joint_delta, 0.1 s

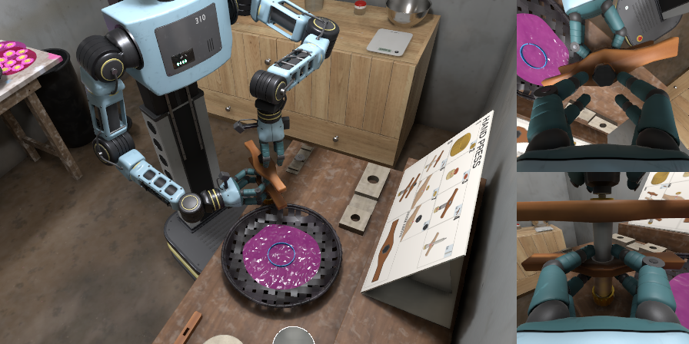R joints -10 13 -12 91 108 -59 -14, 414 -33 887, 34 94 0, 94 -34 0, 16, tips 18 -16 129, 19 16 130, -19 20 131, -19 -20 130. L joints 74 15 -79 94 76 -96 41, 429 -12 987, -2 -2 -100, -82 58 0, 37, tips 19 27 131, 19 -27 131, -19 -27 131, -19 27 131. Torso joints 757. Base. Camera 1025 -522 1745, -55 42 -72, 67 74 -8

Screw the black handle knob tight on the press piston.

R500499501497502498497485t500530482i500454460m500450457r500550458 L477510516542476481922499t500500500i500500500m500500500r500500500 B500500500
